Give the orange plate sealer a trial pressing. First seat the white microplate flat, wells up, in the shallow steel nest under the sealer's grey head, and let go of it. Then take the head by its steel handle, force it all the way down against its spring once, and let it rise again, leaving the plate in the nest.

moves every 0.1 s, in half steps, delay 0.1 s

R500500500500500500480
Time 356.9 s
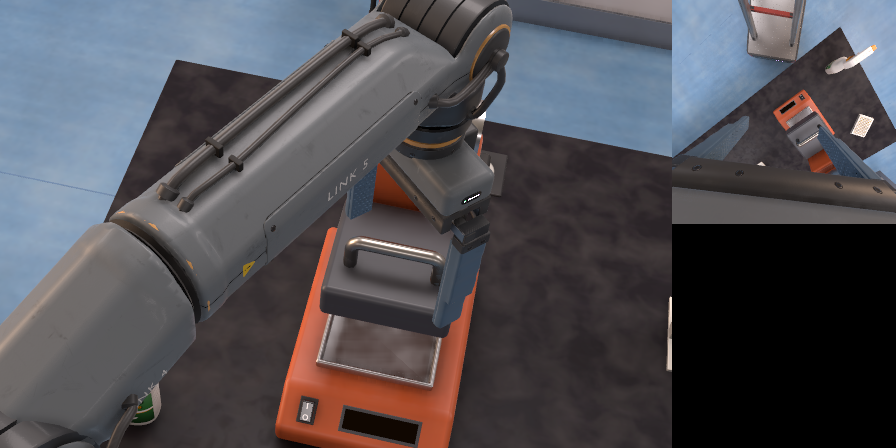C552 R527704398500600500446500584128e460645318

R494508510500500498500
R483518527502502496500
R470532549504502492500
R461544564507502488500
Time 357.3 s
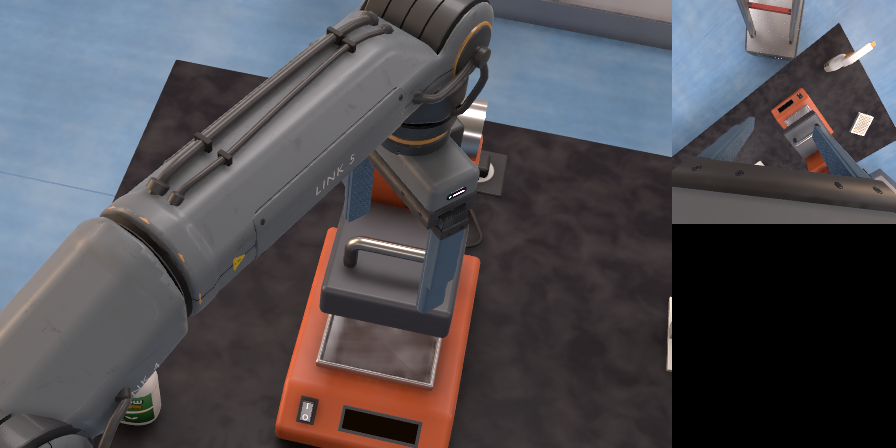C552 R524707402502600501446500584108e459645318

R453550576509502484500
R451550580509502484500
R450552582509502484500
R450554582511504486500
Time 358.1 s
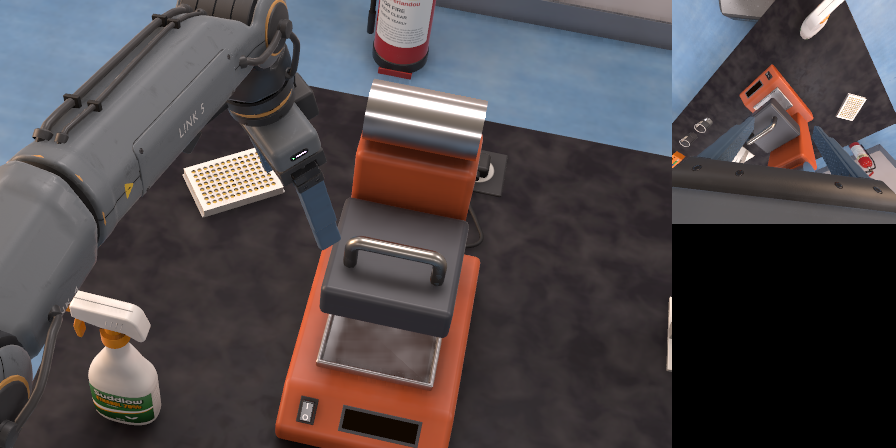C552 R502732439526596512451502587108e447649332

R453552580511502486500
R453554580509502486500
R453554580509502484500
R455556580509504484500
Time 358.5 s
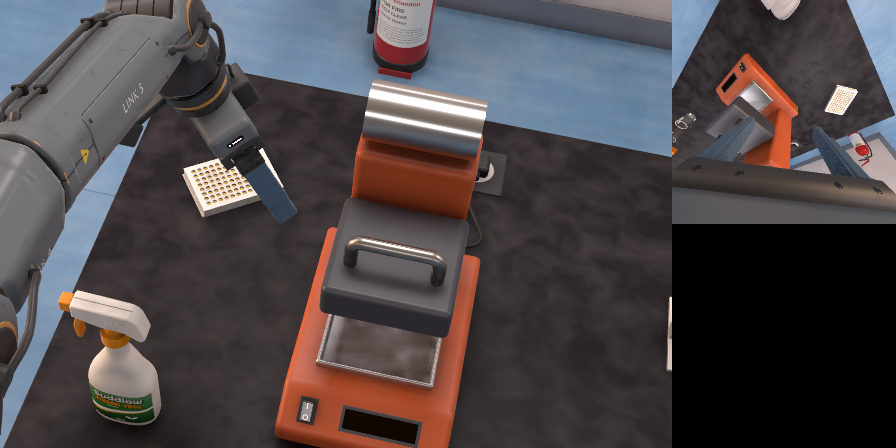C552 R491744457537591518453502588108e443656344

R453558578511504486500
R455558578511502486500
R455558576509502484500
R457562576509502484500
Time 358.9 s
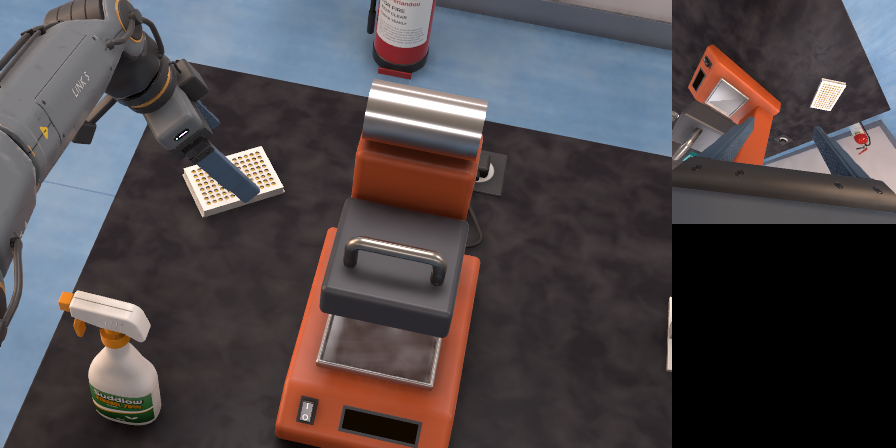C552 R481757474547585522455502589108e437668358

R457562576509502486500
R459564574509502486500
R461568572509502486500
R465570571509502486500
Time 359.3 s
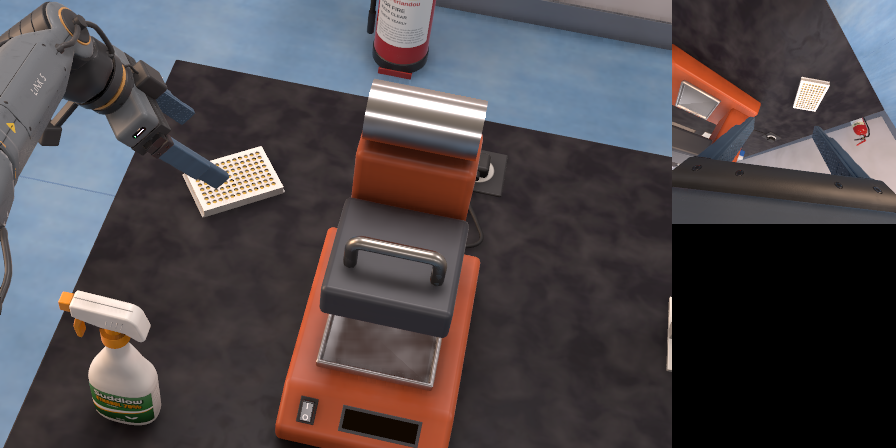C552 R472771491556579525458501591108e430686371

R471576565509502486500
R478580557509502486500
R486568541506500490500
R497554524504500494500
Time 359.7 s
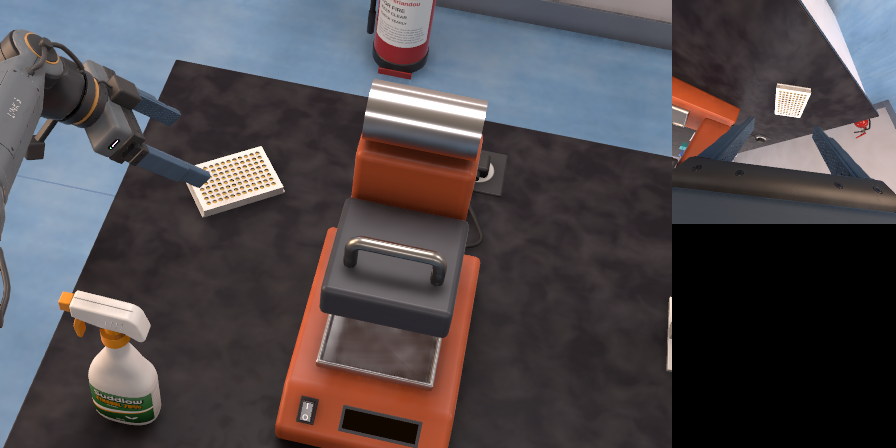C552 R467788503563572528459501591108e425710381

R504530510
hold
hold
R500500500
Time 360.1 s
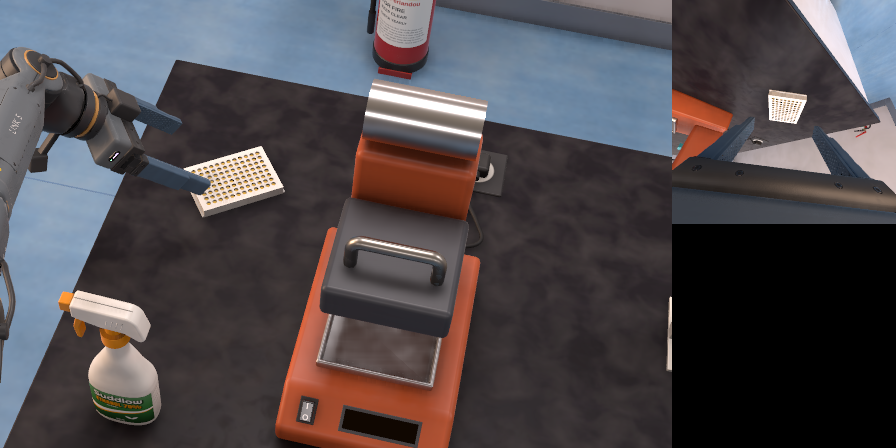C552 R467792504564571528459500591108e425714382

hold
R504508502
R508522504
R514540507
R518548509
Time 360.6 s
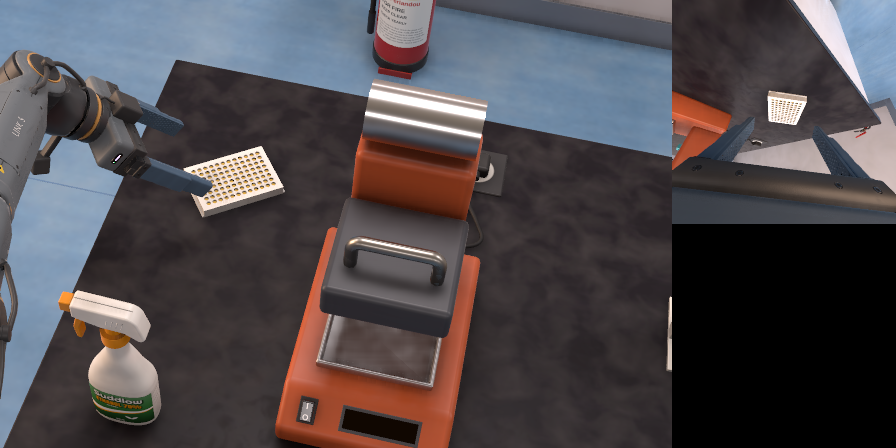C552 R468794505564571528459500591108e425716383

R518550507
R512542505
R506532502
R502526500502498498469
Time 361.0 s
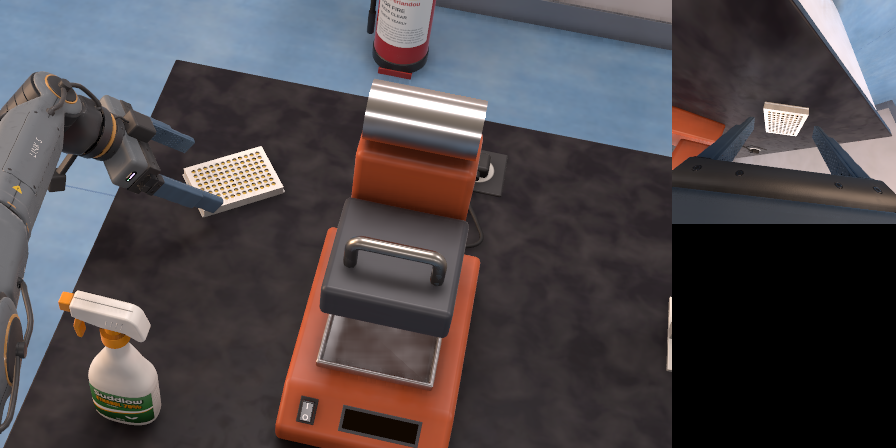C552 R471805506564571528459500591108e427725384

R502516500
R500508500500500500500
R500504500
hold
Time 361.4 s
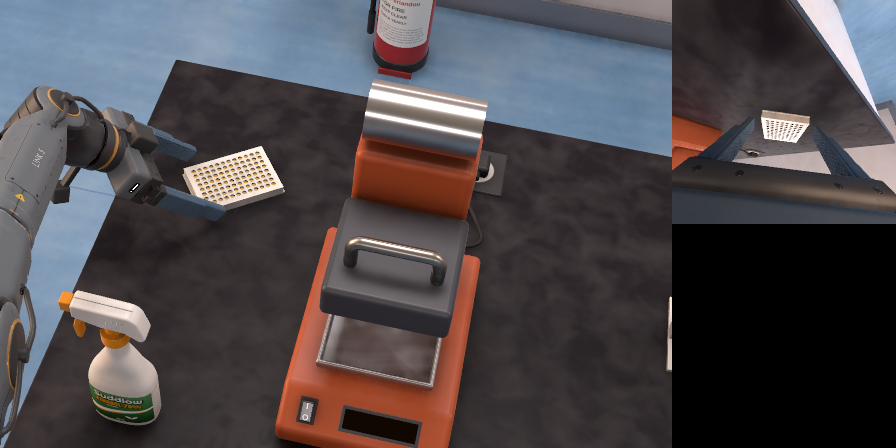C552 R472809506565571529459500591105e427728385

hold
hold
hold
R500478498500504500500
R502454496500510500504
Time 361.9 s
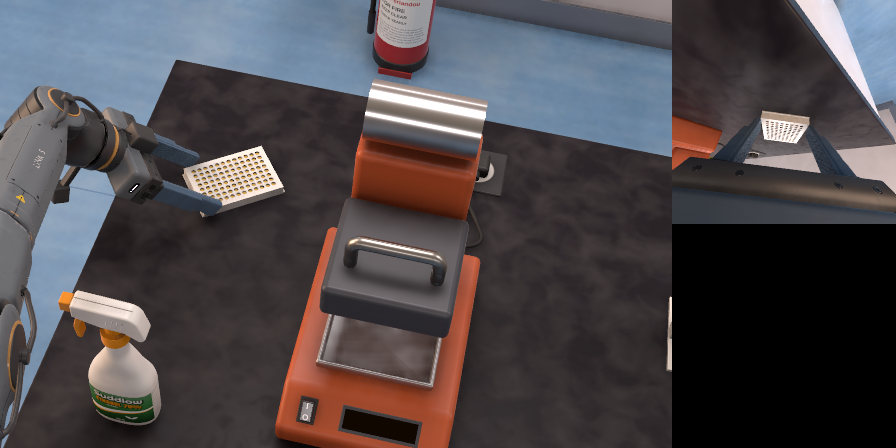C552 R471809506565571529459500591084e427728385

R504428490500518500500
R507418476500524500500
R514420449500526500500
R521436423500528500500
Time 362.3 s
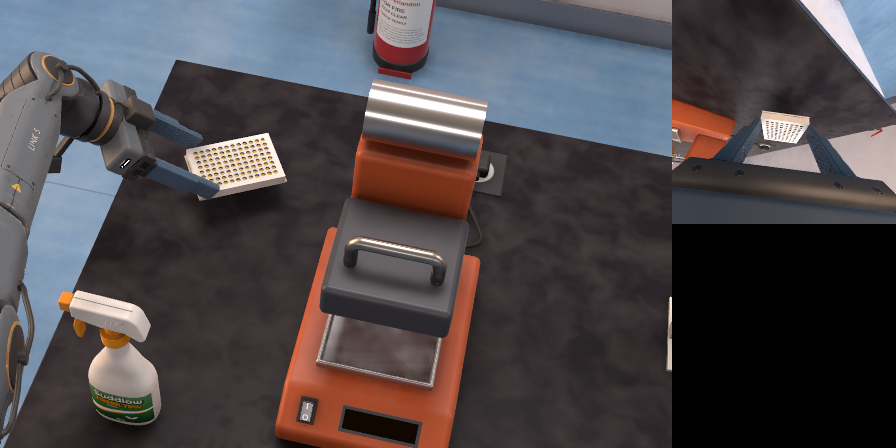C552 R472795504567571521470500596084e427728385

R526464405500528500500
R528488397498526500500
R531498393498526500500
R529500393498524500500
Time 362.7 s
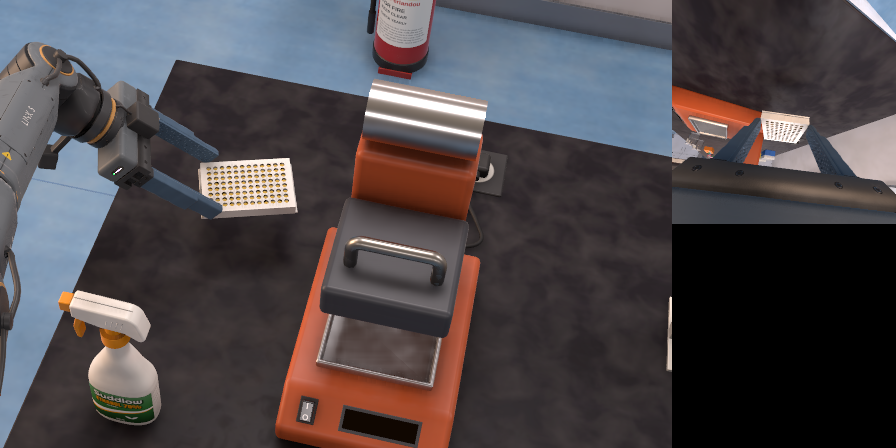C552 R478786485570571508490499599084e428703379

R529502393498524500500
R529500393498524500500
R528502399498524500500
R524500407500522500500
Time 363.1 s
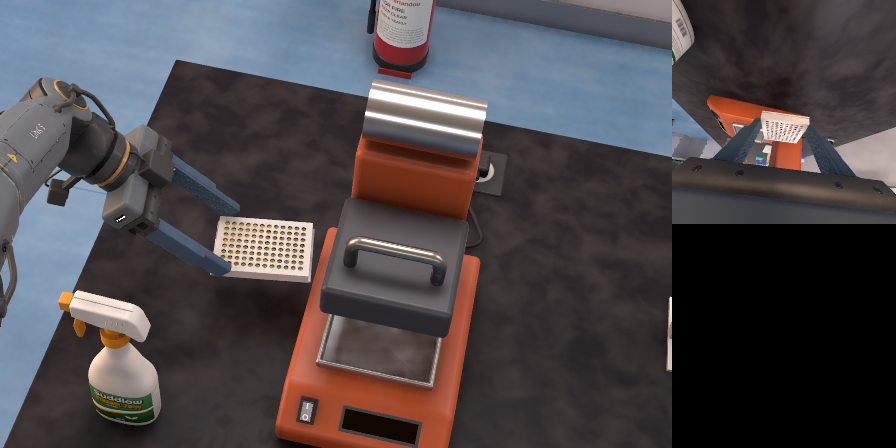C552 R485786459571570493510500600084e432684370

R519502429500516502500
R512500450498512502500
R507502476498506500500
hold
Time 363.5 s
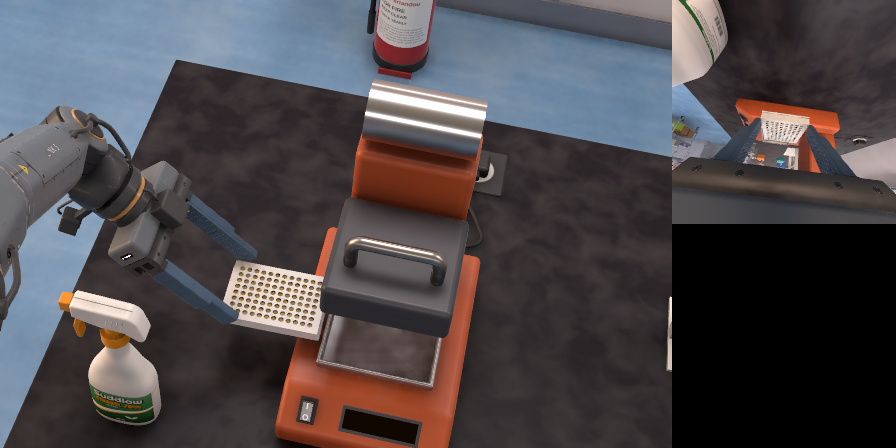C552 R488786445569571486520500598084e434679367

R500500500
hold
R502500500
R520500497
R542502490
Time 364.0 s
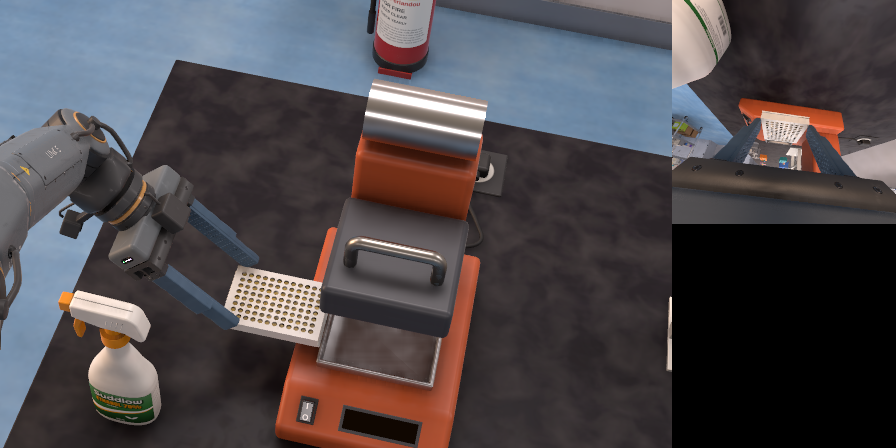C552 R489786444569571485521500598084e435679366

R565502485
R579502483
R585504484
R583504482500502498500
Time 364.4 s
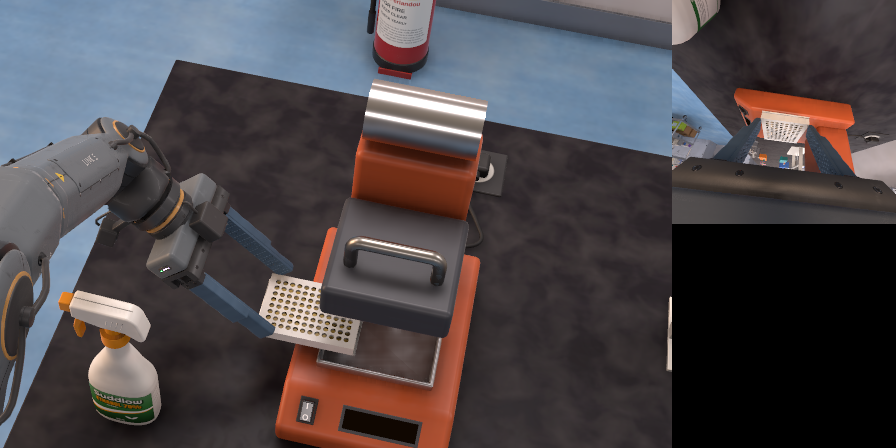C552 R502787442569571485521500598084e440678365

R577504483
R567506485
R542512490
R520520495
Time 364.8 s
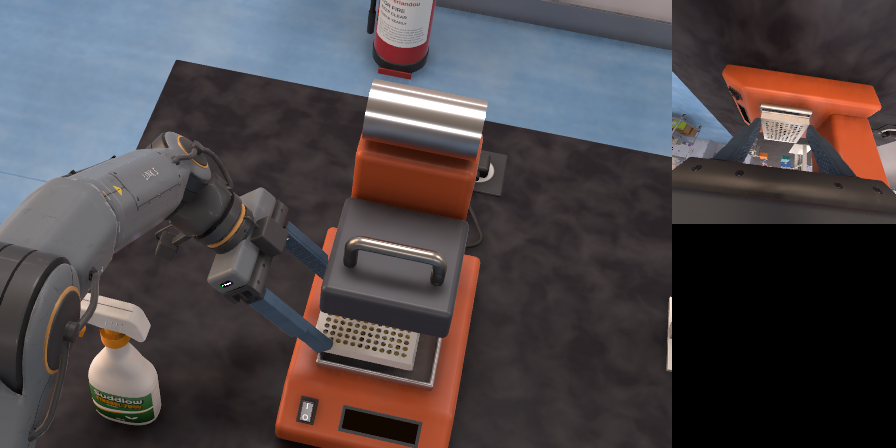C552 R520789438569571484522500598084e450679364

R506522500
R502520500
R498512500
hold
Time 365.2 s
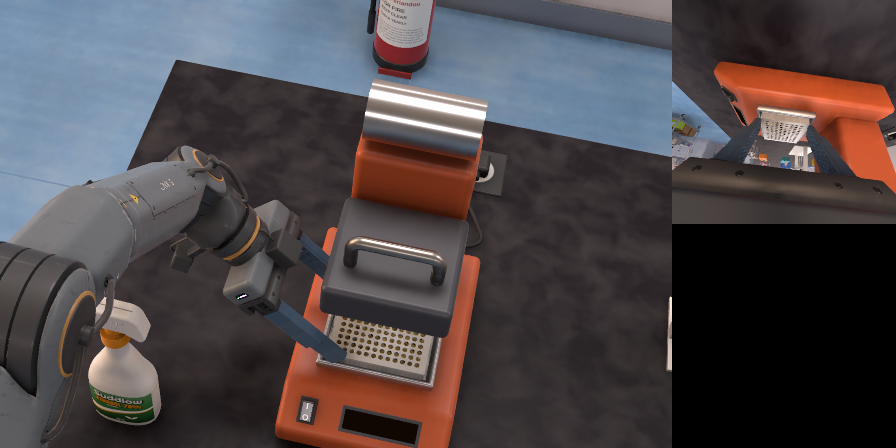C552 R521793437569570485522500598084e451681365

hold
hold
R500500500500500500510
R500498500500500500522
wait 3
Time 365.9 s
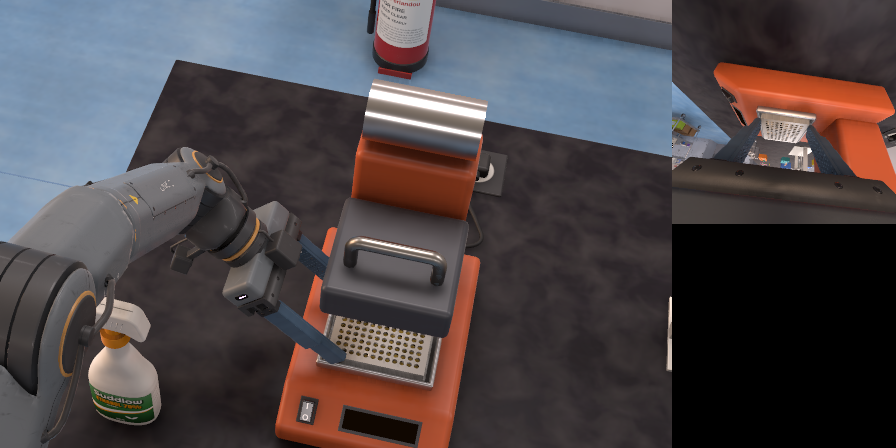C552 R521793437569570484522500598084e450681365

hold
hold
R498498500
R488488501
R474476505
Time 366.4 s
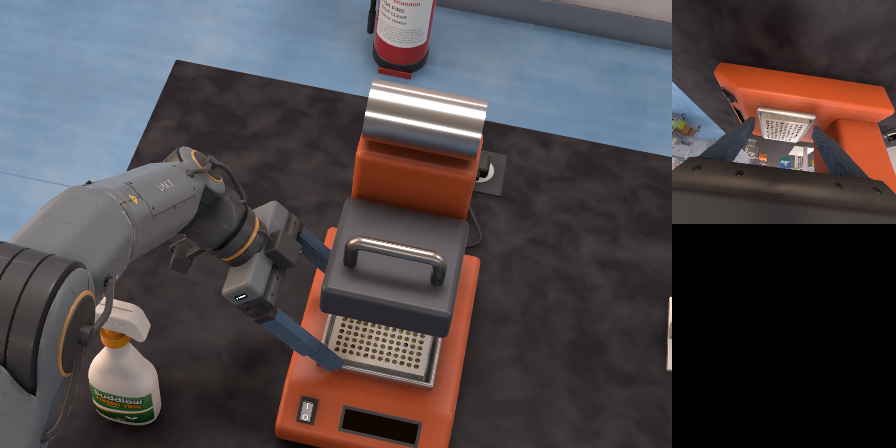C552 R521792437569570484522500598106e450681365

R462466508
R456460510500500502500
R447456512
R441458511
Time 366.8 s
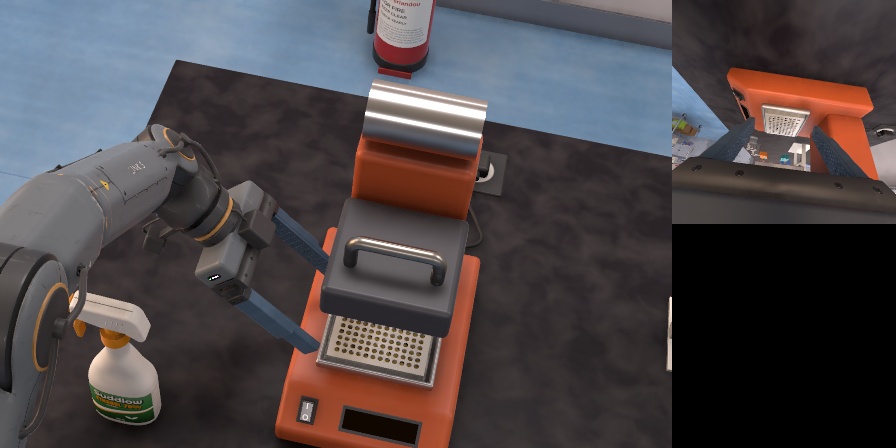C552 R512785440569571485521500598106e446677364

R452466510
R468478507500500500500
R486490503
R496496500
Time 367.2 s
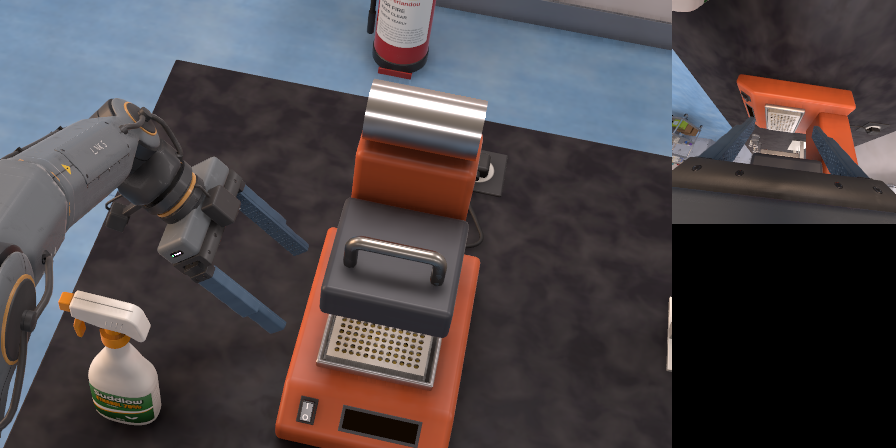C552 R502778442569571485521500598106e440674362

hold
hold
R502480498502500504460
R502458496502500510460
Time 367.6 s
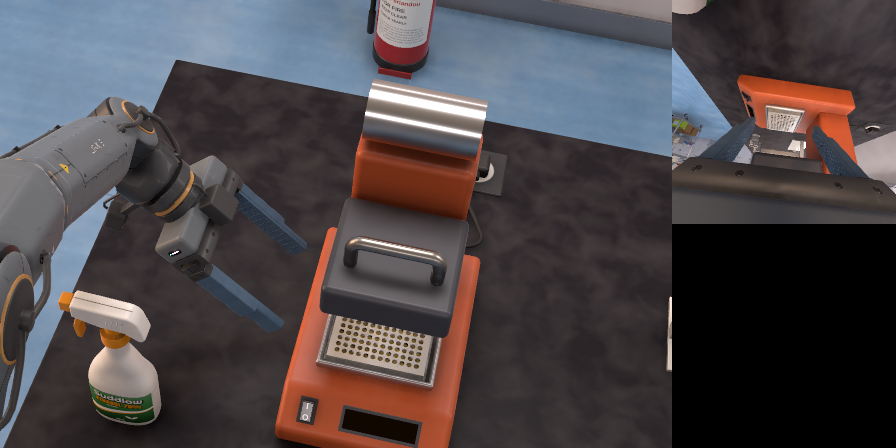C552 R502777441568572485521500598106e441673361

R502434494503500516460
R502418494503500520500
R504406490505500522500
R506406492505500524460
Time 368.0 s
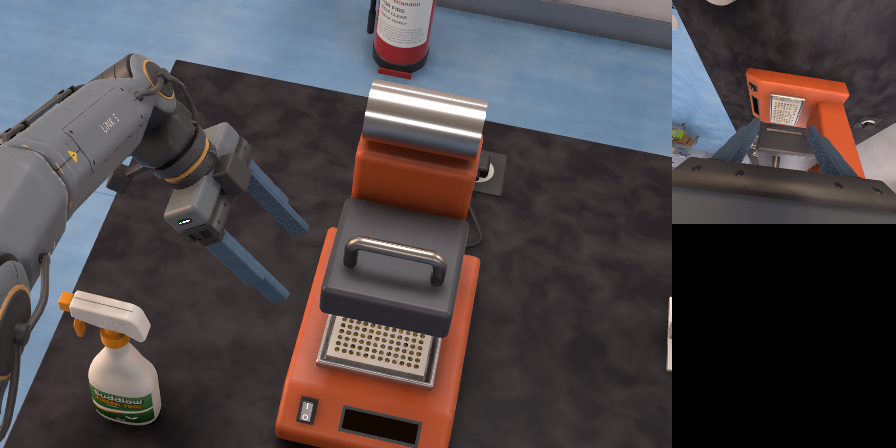C552 R503759440557581488521500598066e443663352

R518416489507500530480
R533434487507502534500
R547462486507502534500
R557490486507500534500
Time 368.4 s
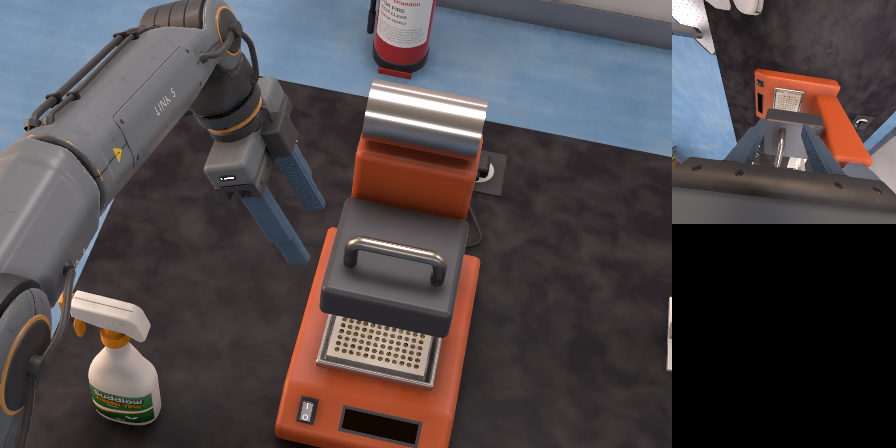C552 R508745438539592492521500598056e448659346

R567510485507500534500
R569520485507500534500
R567522485507500532500
R561522487507500528500
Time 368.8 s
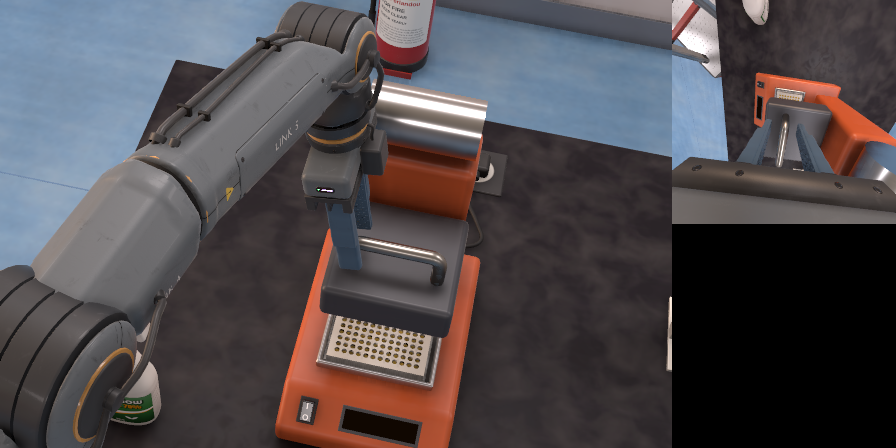C552 R524748434511599497521501598046e465664345

R544522490505500520500
R528522493503500512460
R512514497502500506460
R506506498500500500460
